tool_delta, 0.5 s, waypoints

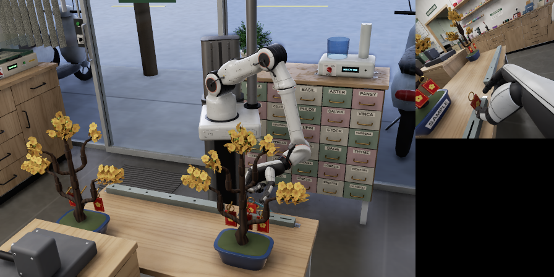R 134 963 1464, -33 53 -78, -92 -1 38, 27, tips 21 33 177, 22 100 178, 9 62 105, -14 57 94, -30 55 84. Base. Camera 1033, -2 43 90, 100 6 0

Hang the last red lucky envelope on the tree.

R500499541501500500499t500500500i500500500m500500500r500500500l500501500 B500500500
